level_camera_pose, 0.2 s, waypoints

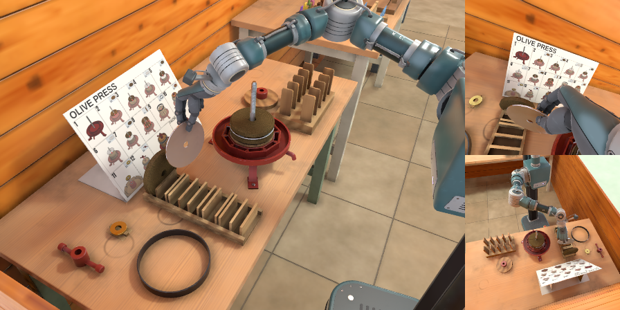R -115 608 796, -13 96 -24, -72 7 69, 0, tips 15 42 124, 24 54 125, 6 54 125, -10 42 56, -22 41 51. Base. Camera 838, 1 67 75, 100 -1 0
R471652449487596476428507569000t500500500i500500500m500500500r500500500l500500500 B500500500

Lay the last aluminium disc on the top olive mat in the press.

R475649454483593468435514575000t503525489i497488494m499488494r500502499
